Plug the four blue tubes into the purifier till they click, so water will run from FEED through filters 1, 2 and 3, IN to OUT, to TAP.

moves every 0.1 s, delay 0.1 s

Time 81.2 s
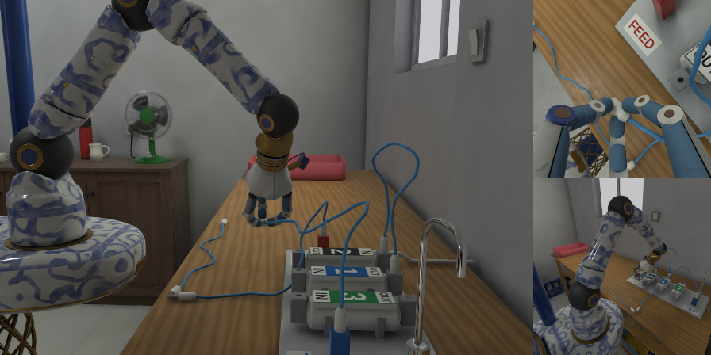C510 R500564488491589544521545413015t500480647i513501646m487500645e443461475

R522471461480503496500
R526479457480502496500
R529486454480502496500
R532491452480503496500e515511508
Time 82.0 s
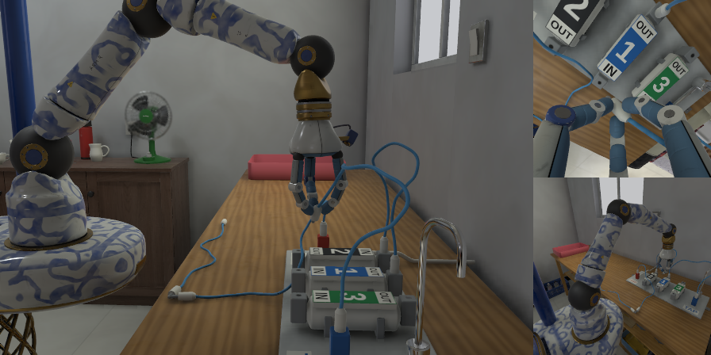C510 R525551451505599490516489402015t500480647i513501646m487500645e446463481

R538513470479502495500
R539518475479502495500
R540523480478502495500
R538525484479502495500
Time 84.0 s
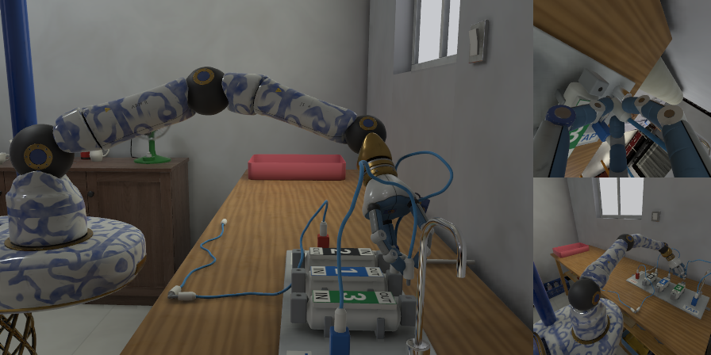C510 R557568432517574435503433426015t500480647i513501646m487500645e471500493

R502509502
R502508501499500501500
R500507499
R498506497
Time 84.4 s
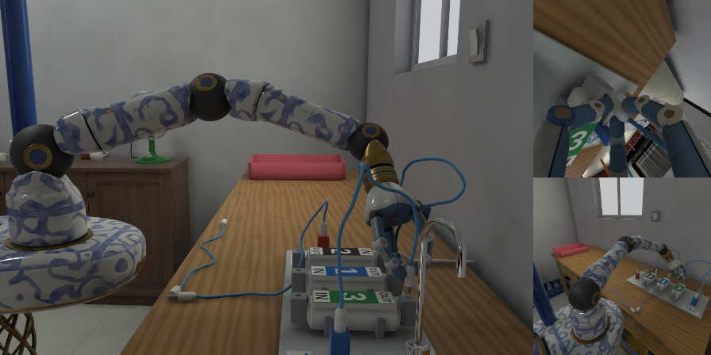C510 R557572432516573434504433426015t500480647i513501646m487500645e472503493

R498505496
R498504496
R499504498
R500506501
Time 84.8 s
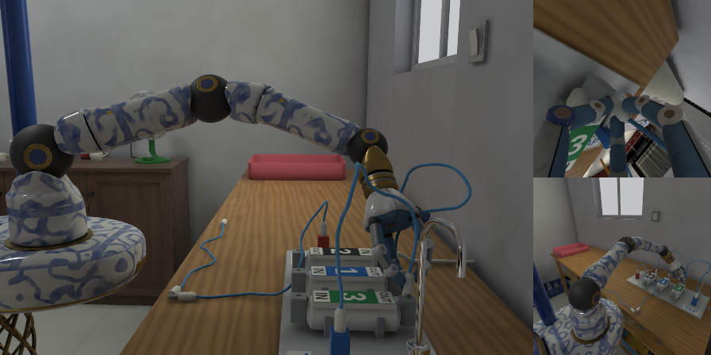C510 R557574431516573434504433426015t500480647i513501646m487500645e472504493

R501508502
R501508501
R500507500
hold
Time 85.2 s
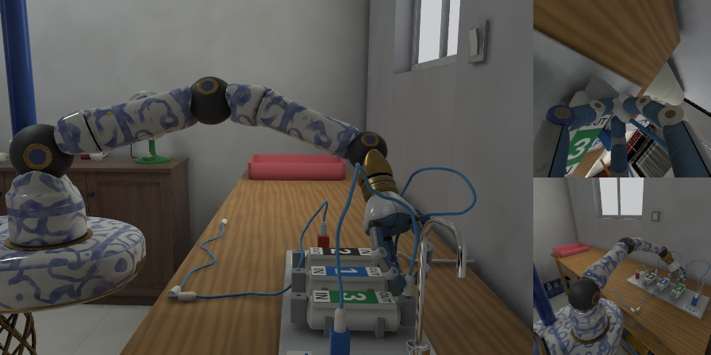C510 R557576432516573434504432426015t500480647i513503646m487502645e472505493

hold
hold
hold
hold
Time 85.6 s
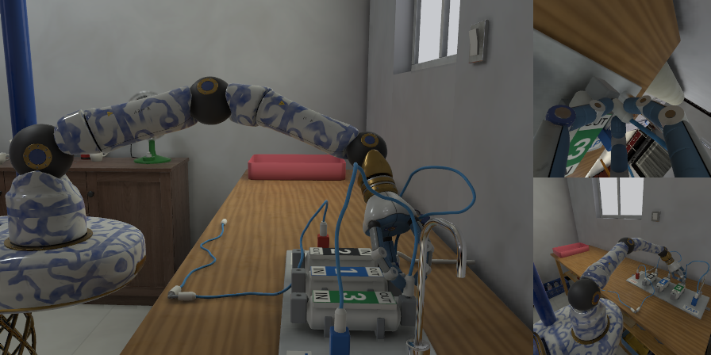C510 R557576432516573434504432426015t500480647i513503646m487502645e472505493

Ri487496494m513496494
R500503500502500500500i497499499m503499499
R500501499507499500500t500499500i501500500m499500500
R500499498512498501500t500498500i501501500m499501500
R500496497517498501500t500497500i501501500m499501500
R500495497520497500500t500497500i501502500m498502500
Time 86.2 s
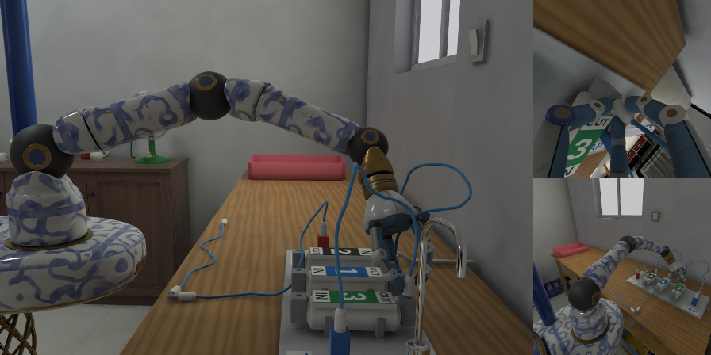C510 R557576432516579441505439421018t500479647i516503646m486502646e472501490

R499494496522497500500t500499500
R499493496523497500500t500501500
R499493496523497501500t500502500
R500494497522497501500
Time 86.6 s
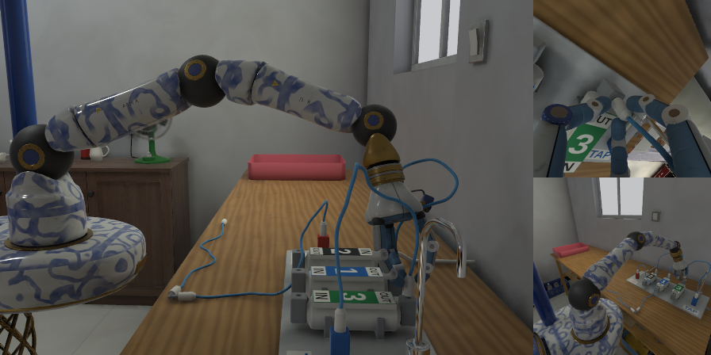C510 R557574431517593467509465407022t500477647i517505647m484504646e471495475

R500495497519497500500i503503500m498503500
R500496498514498500500i502504500m498505501
R499498499508499500500i502504500m498505501
Ri501503500
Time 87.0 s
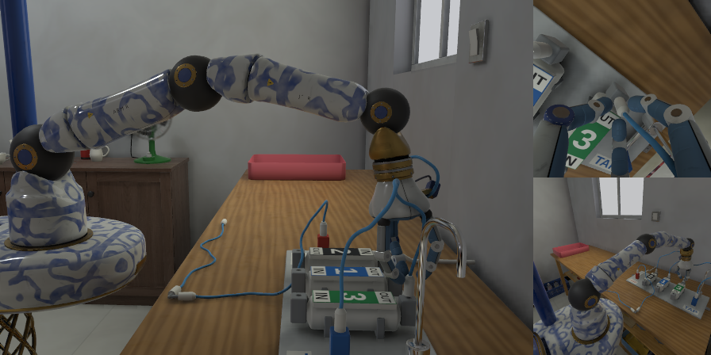C510 R557572431517598493513491401023t500479647i518507646m483506646e470497461

Ri500502500m499502500
hold
Rm500501500
Rt500503500i498499500m503499500
R501498498t500508500i493496500m508496500
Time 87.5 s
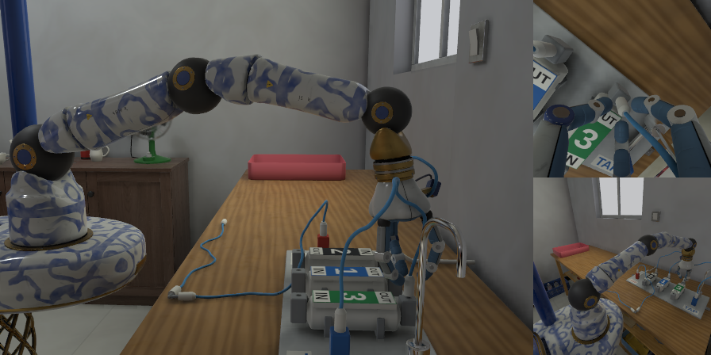C510 R557572431516599496513493401026t500479647i518510646m482510646e470498460

R501497497t500505499i494497498m506497498
Rt500519490i476486485m524487485
Rt500503500i497499500m503499500
Rt500495502i503502503m494503503
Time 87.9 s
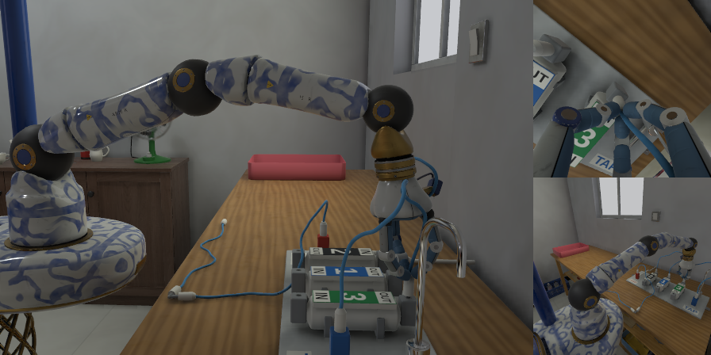C510 R557571430516599495513493401003t500490643i509504643m492504643e470499459

R500500502t500500501i498500500m502499500
R500502502t500503499i495498498m504497498
R499503502t500506498i494497497m507496497
R500506501t500503499i496498498m504497498
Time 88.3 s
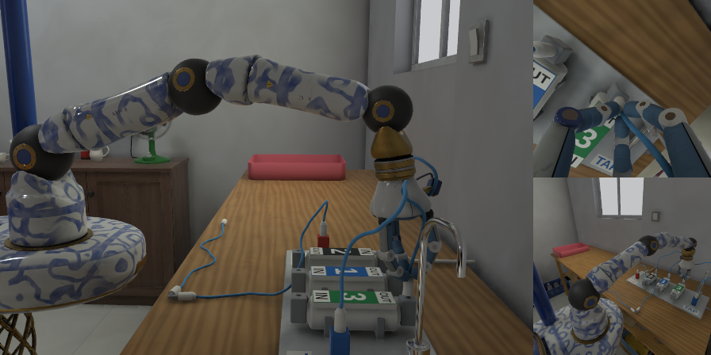C510 R557571431516599495513493401006t500489645i509505645m491505645e470498459

R500509501
R501511500
R501513500
R501515499
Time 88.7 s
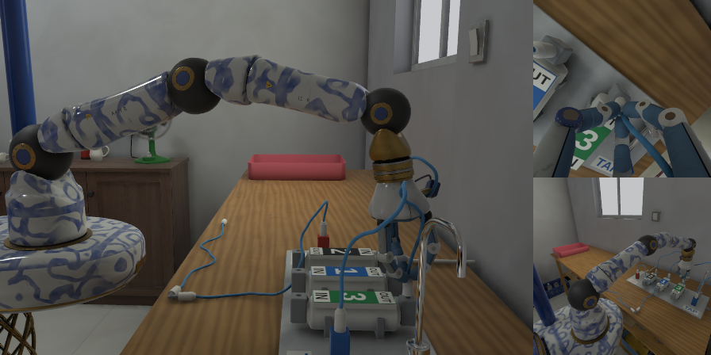C510 R557572431517598495513493401005t500489645i509505644m491505644e470498460

R500515499
Rm504497499
hold
hold
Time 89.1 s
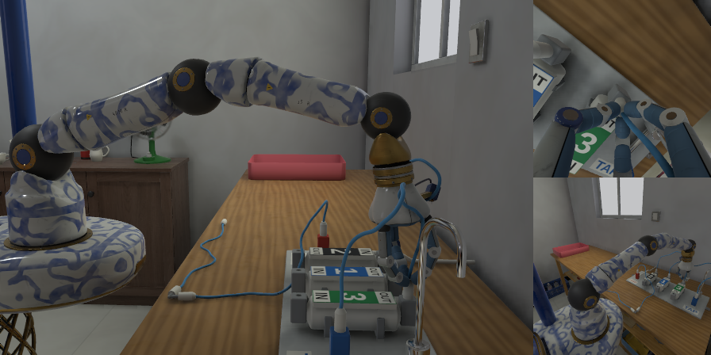C510 R557574431517598495513493401006t500489645i510506645m491506644e470498460

R501505500t500501500i496498499m503497499
R501501500500500500500t500497501i501501500m498500501
R500500500t500493501i505503501m494503501
R500499500t500492502i507504502m492504502
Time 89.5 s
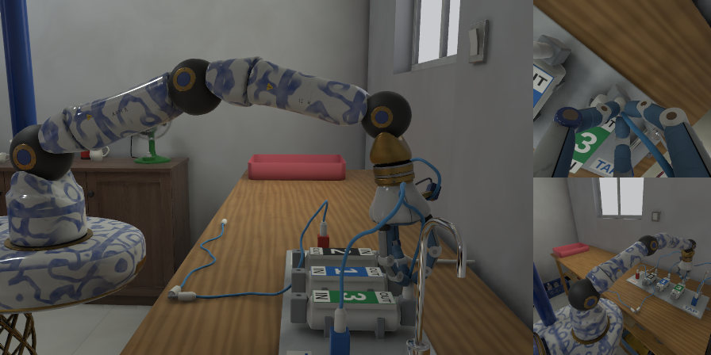C510 R557573431517598495513493401008t500487645i511506645m490506645e470498460

R500497501t500494501i507504502m492504502
R500495503i504502501m496502501
R499492508i501501500
R498491513501499500500
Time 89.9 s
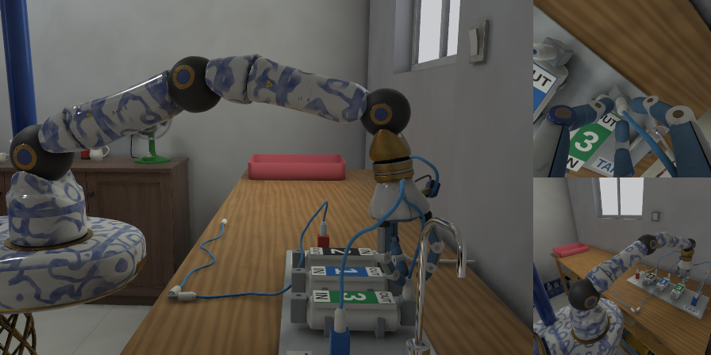C510 R557572432517598495513493401024t500480647i518510647m483510647e470497460

R496488519501498501500
R494486524501497502500
R488481527503495504500
R480478526505491506500
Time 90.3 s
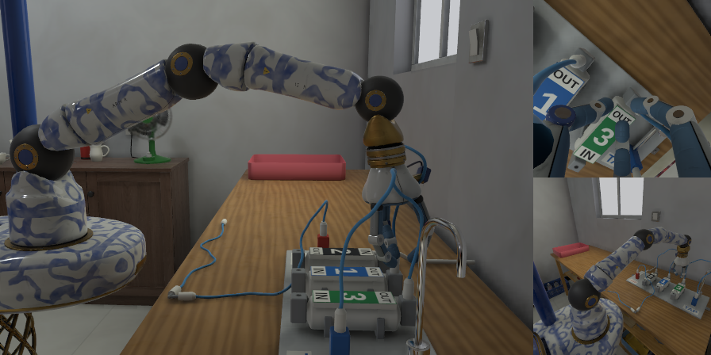C510 R555567440516599497517494402024t500480647i517510647m483510647e468492464

R469477521506486509500
R460479517508482512500
R451483515509479514500
R445488513510478516500
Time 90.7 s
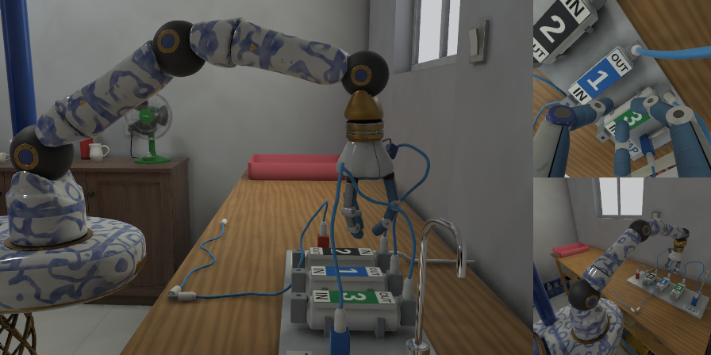C510 R540558449502600508537506407024t500480647i517510647m483510647e462482466

R441493514511477517500
R440498514511477517500
R438500514511476516500
R438501514511476516500
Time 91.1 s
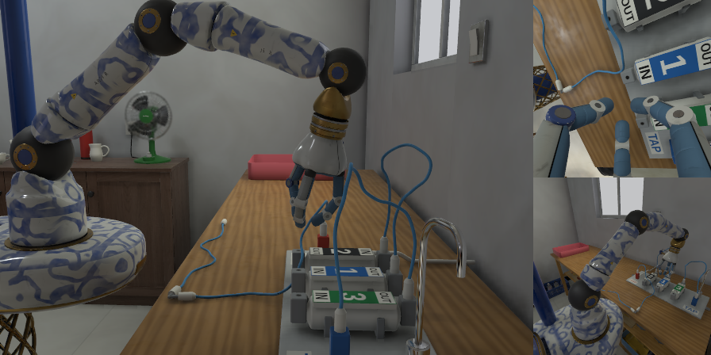C510 R515555455476595517562529427024t500480647i517510647m483510647e455473465

R442505514511476517500
R446511514511476517500
R454520512511477517500
R461530510510477516500
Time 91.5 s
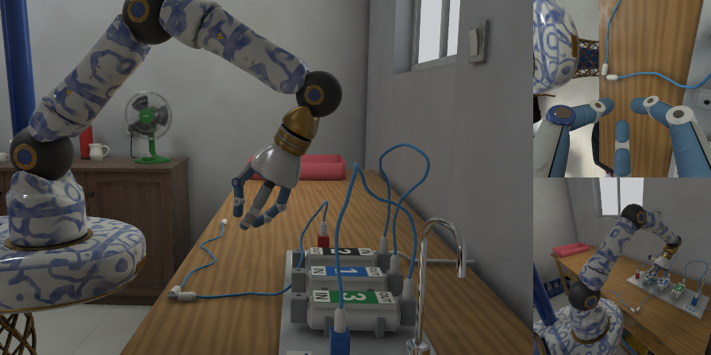C510 R490558460450585518573553457024t500480647i517510647m483510647e450468466

R472540507509478515500
R481545505509480514500
R489542503507484511500
R493534502505488508500
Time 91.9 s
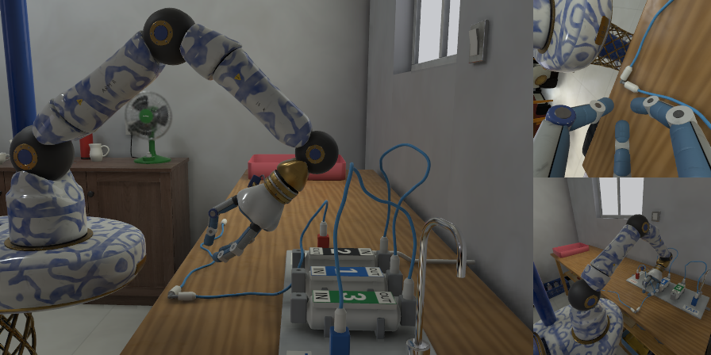C510 R478575462429569509568572487024t500480647i517510647m483510647e459476466

R496523502504492505500
R499514501502495502500
R500506500
hold
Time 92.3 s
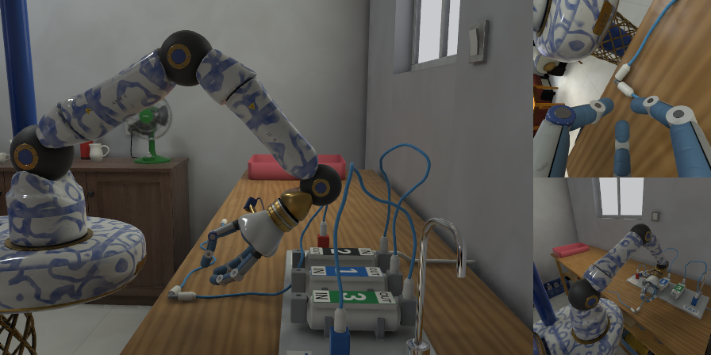C510 R476584463424564504564576497024t500480647i517510647m483510647e465486467

R500499500500500500500
hold
R499500500
R496503501500499500500
R491506502500498500500
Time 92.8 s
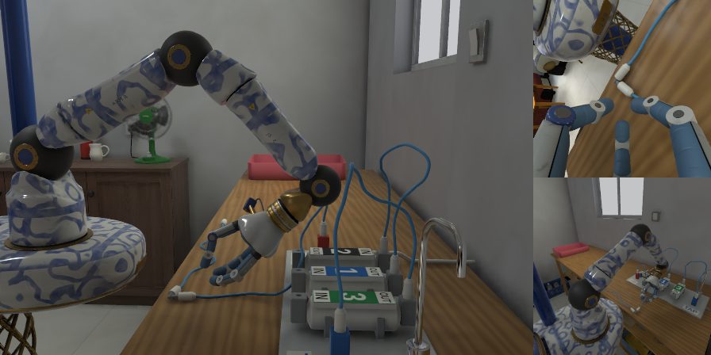C510 R476584463424564503564576497024t500480647i517510647m483510647e465486467

R483510503500496500500
R477513503500495500500
R477515503500495500500
R483515502500497500500
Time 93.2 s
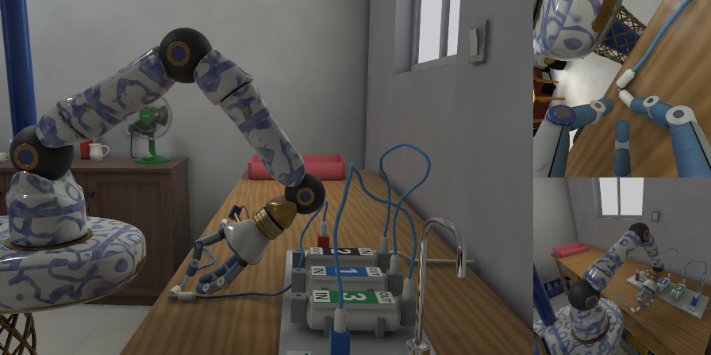C510 R468588464423564499564577501024t500480647i517510647m483510647e465484468

R489514501500498500500
R495512501
R498509500
R499506500
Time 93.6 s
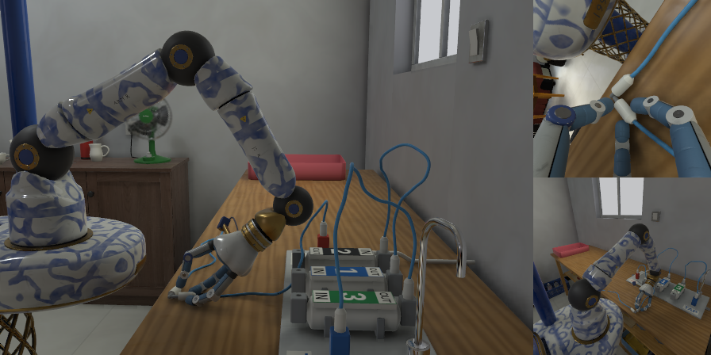C510 R464594464423564497564577502022t500480647i517508646m483508646e466486469

hold
Ri501504501
Ri501506502m500505502
hold
Ri489497500m512497500
Ri478491491m523491490
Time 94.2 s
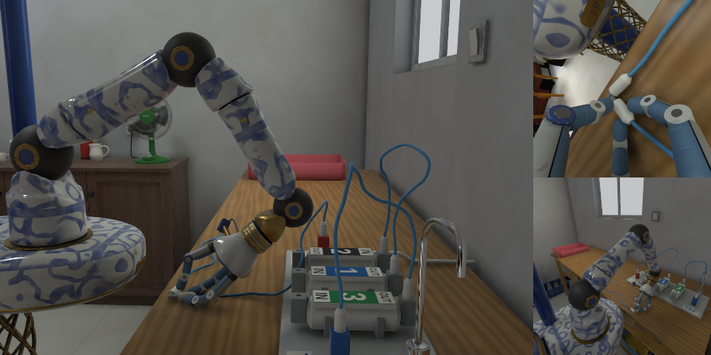C510 R464595464424564497564577502020t500480647i516506645m484506646e466486469

Ri480493491m521493490
Ri481496491m520497490
Ri481499492
Rm519499491
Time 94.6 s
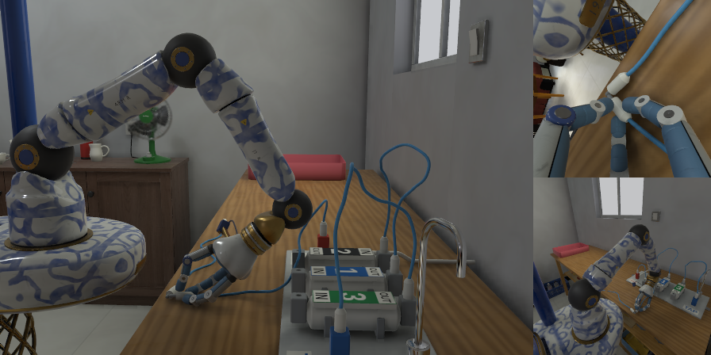C510 R464595464423564497564577502015t500480647i513501646m487502646e466487469

hold
hold
hold
hold
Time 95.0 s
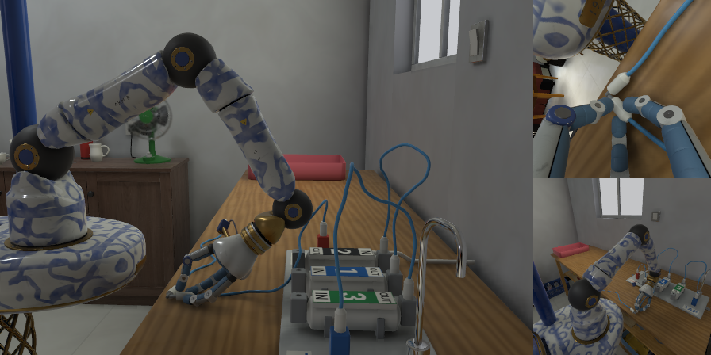C510 R464595464423564497564577502015t500480646i513502647m487503646e466487469

R500497500501499499500
R500493500502499498500
R500486499502498495500
R502478499503497492500
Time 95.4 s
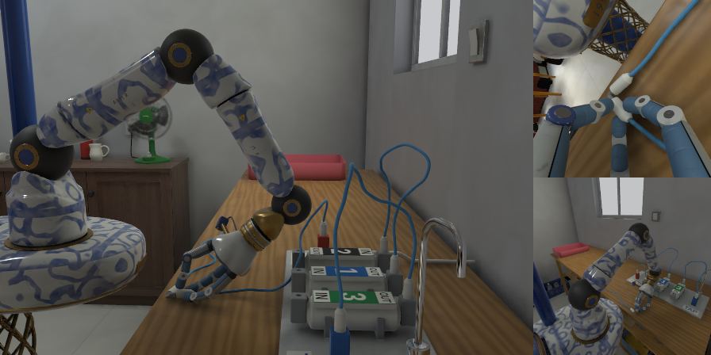C510 R464593464425566497566575505015t500480646i513502647m487503646e465485469

R505468499506495489500
R508460499508494486500
R511453498509493482500
R515448497510492480500
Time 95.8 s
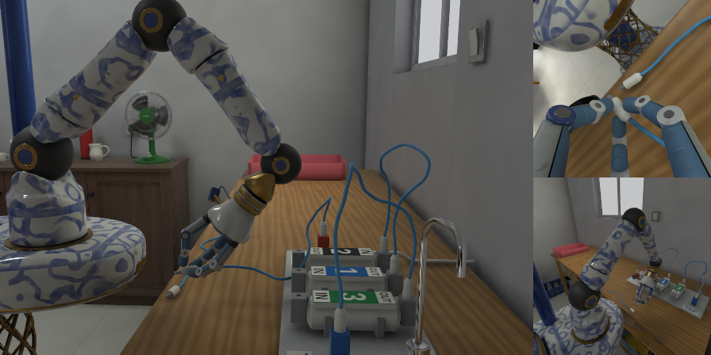C510 R468577464442581499580557519015t500480646i513502647m487503646e448465468

R518447497511491479500
R522448496511491478500
R527454495511491478500
R533460494511490478500
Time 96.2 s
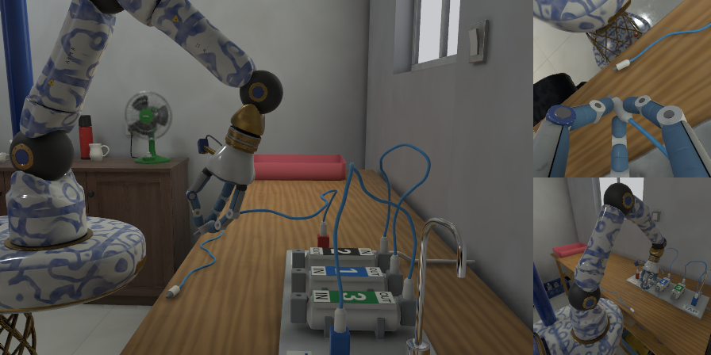C510 R477557463467594507589529535015t500480646i513502647m487503646e432454467

R540470494512490477500
R545478493512490476500
R545492493512490477500
R542506494512490477500
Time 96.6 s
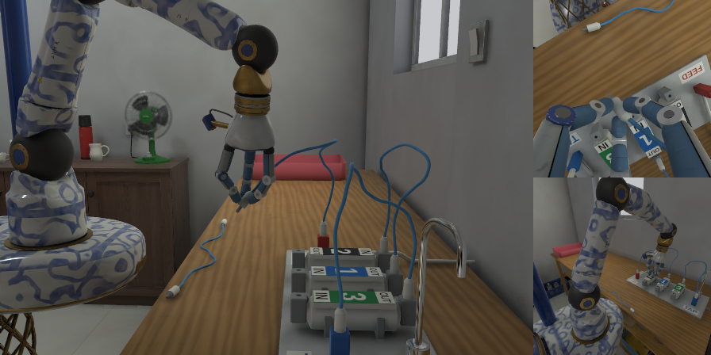C510 R495546461497598521586492550015t500480647i513502647m487503646e424451465

R535520495513490476500
R527529496513491476500
R518536497512491477500
R513540498510492478500
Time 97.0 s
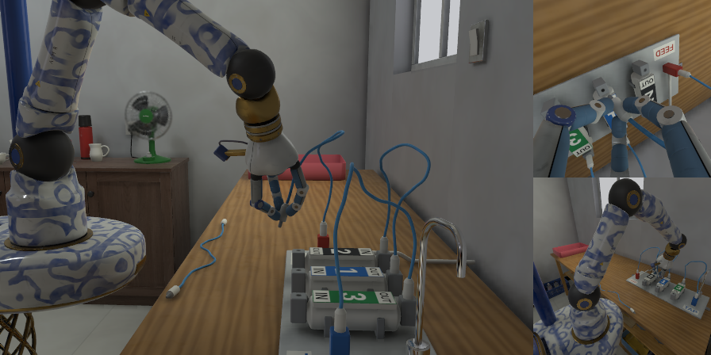C510 R510554459524588540570456556015t500480647i513502647m487503646e427454456

R508535498508494482500
R505528499507495487500
R502518500505497491500
R500511500503498495500
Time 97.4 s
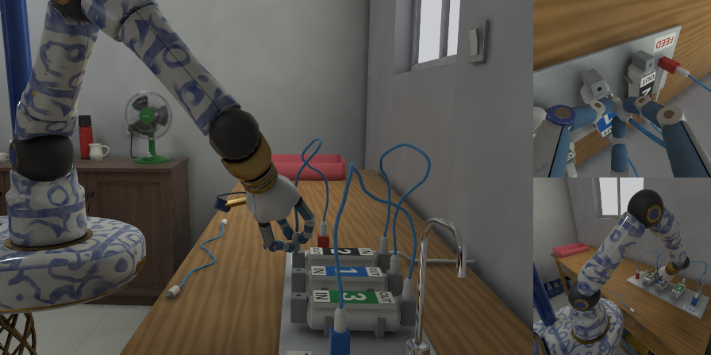C510 R514566459539576552552435556015t500480647i513502647m487503646e431461442

hold
R500502501501500499500
hold
R500500500
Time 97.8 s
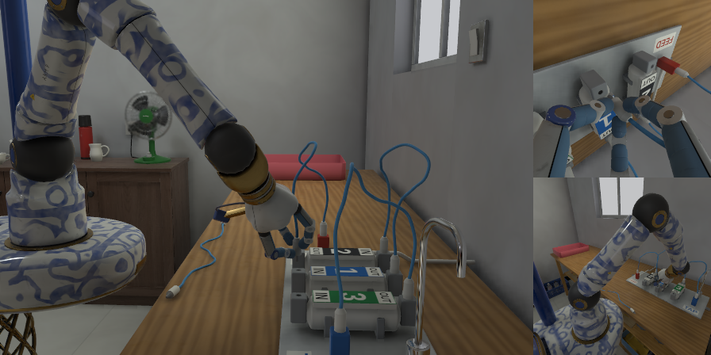C510 R514568459541574554550432555015t500480647i513502647m487503646e431464438

hold
R500500499
R498505497499500500500
R498509495
R500509497
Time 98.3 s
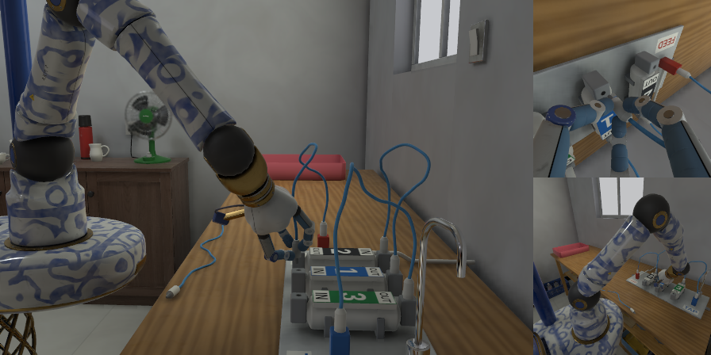C510 R513570458541574553550433555015t500480647i513502647m487503646e431464437

R503506500
R505504501
R504504501
R501505500
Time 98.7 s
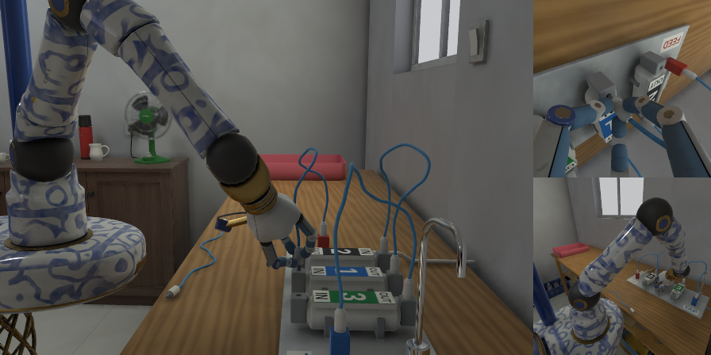C510 R515572458541574553550433555015t500480647i513502647m487503646e433466436

R499506499
R499507499
R499507499
R499506500
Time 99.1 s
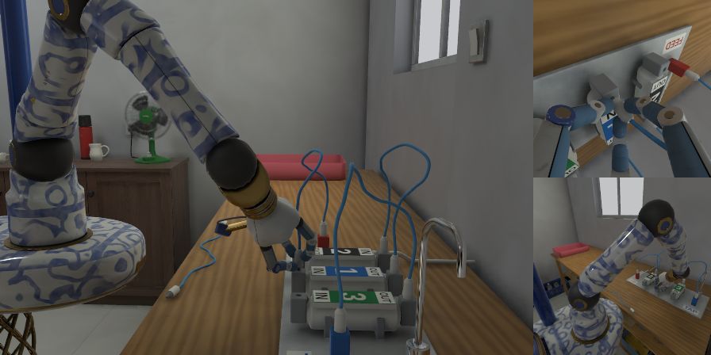C510 R514574458541574553549433555015t500480647i513504647m487504646e433467435

hold
R501503501500500500500
R501503501
hold
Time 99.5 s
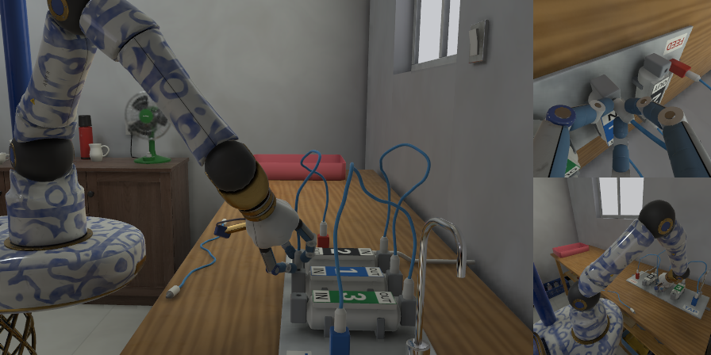C510 R514575457541574553549433555016t500480647i513505647m487505647e433468434

Ri485495493m515495492
Ri493498497m507498497
R501502501499500500500i500501500m500501500
R501500501495500502500t500499500i501501500m499501500
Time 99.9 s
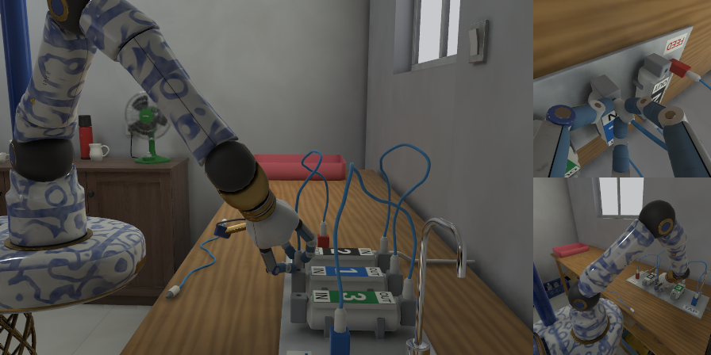C510 R514575457541574553549433555016t500480647i514505647m487505647e433468434

R501497502490501505500t500497500i501501500m499501500
R501495503486501508500t500497500i501501500m499501500
R502493504482501509500t500497500i502502500m498502500
R503493504480502510500t500499500m498502500
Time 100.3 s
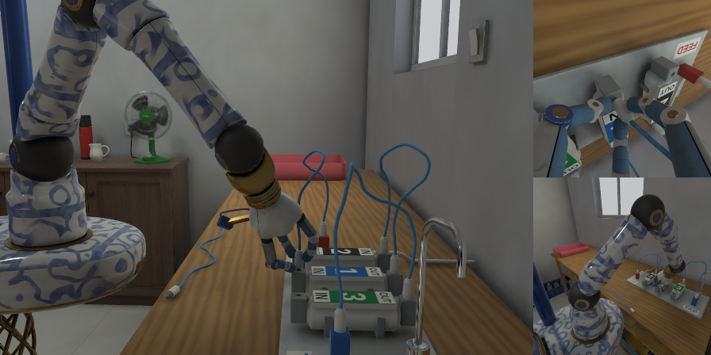C510 R514574458536584541554446564021t500477647i516506648m485506647e435464442

R502493504480502510500t500501500m498501500
R502493503479502510500t500502500i503503499m497502500
R502493502479502510500i502503499m498502500
R502494502483502508500m499502500
